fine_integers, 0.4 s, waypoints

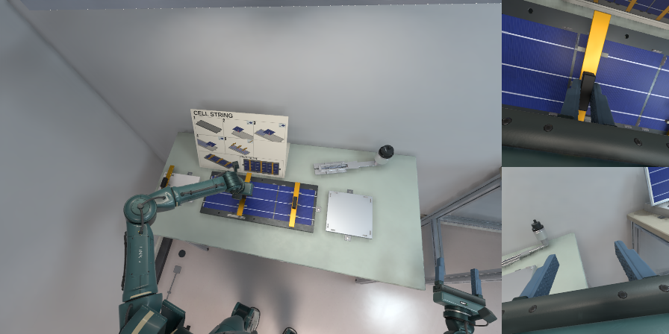R 571 -477 159, 99 8 -13, 8 -100 -4, 82. L 560 276 77, 20 4 -98, 23 -97 1, 15. Base. Camera 285 -49 1070, 35 31 -88, 43 -89 -14
57061,-47685,15857,-22995,-512,-20162,8211,56041,27596,7690,-30851,-3647,-3166,1518,0,0,0

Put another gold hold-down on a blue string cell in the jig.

57055,-47691,15881,-22992,-517,-20159,8211,57323,22351,6591,-30873,-3663,-3275,18,2,-2,0
